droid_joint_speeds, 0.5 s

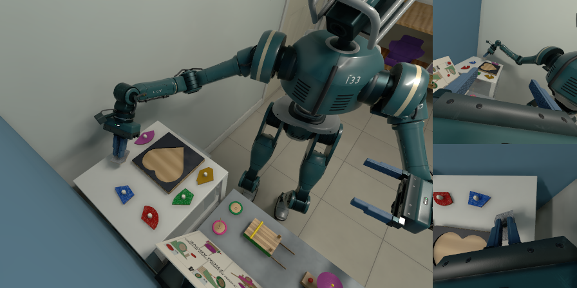R joints 23 57 8 81 -121 80 -13, 522 -564 948, 58 1 -82, 3 -100 1, 12. L joints 43 30 -7 97 -57 89 -43, 435 135 1155, -15 -99 -7, -99 15 4, 110. Torso joints 378. Base. Camera 814 -81 1619, -56 -23 -79, -42 91 3

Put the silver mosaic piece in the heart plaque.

[-0.45, -0.12, 0.18, 0.87, -0.55, 0.27, 1.18, 1.00, 0.00, 0.00, 0.00, 0.00, 0.00, 0.00, 0.00, 0.00, -0.001, 0.000, 0.000, 0.000]
